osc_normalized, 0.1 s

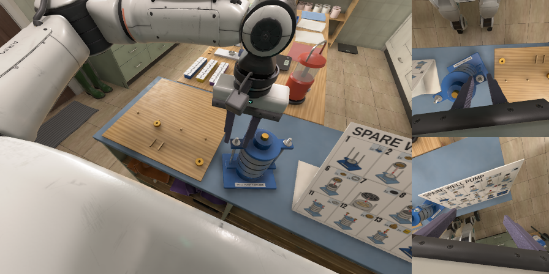R 361 -400 1201, 0 0 -100, -48 -88 0, 128. L 385 46 1020, 0 0 -100, -6 100 0, 36. Base. Head 23 54. Camera 137 28 1360, 54 23 -81, 39 -92 0

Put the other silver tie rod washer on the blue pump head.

[0.000, 0.000, 0.000, 0.000, 0.000, 0.000, -1.00, 0.000, 0.001, 0.074, 0.000, 0.000, 0.000, 0.44, 0.000, 0.000, 0.000, 0.000, 0.000]
